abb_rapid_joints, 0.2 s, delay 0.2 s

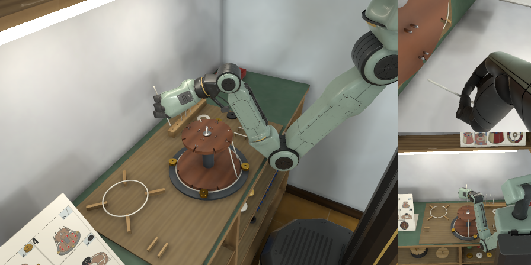R joints -23 24 129 1 -86 -78, 658 216 228, 86 -25 -44, 24 97 -7, 0, tips 22 47 129, 25 63 131, 8 54 76, -14 51 68. Torso joints 559. Base. Camera 105 840 779, 42 -65 -63, -86 -51 -5
MoveAbsJ [-23.3,24.0,129.1,1.2,-86.1,-77.6], vmax, fine, tool0;
g_MoveTo 0.0;
Set_thumb [22.2,47.3,128.6];
Set_index [25.0,63.4,130.9];
Set_middle [8.4,54.1,75.6];
Set_ring [-13.7,51.4,67.7];
Set_torso [558.7];
Set_base [0.0,0.0,0.0];

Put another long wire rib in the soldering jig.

MoveAbsJ [-39.4,27.8,130.2,-17.2,-96.3,-64.9], vmax, fine, tool0;
Set_thumb [22.4,52.3,126.3];
Set_index [26.1,57.7,127.6];
Set_middle [8.4,53.3,76.1];
Set_ring [-13.6,50.6,68.1];
